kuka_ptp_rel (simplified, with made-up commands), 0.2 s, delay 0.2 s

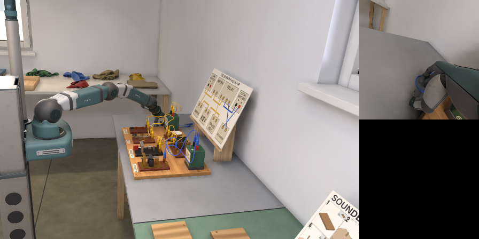R joints -30 77 39 24 12, 743 414 -4, -2 14 -99, 94 34 3, 11, tips 18 29 106, 18 66 108, 6 43 74. Torso joints 649. Base. Camera 38 -1443 755, 39 86 -33, 92 -39 7

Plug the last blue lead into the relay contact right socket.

GRIP(3.4)
SET_index({index_x 1.1, index_y -2.3, index_z 0.1})
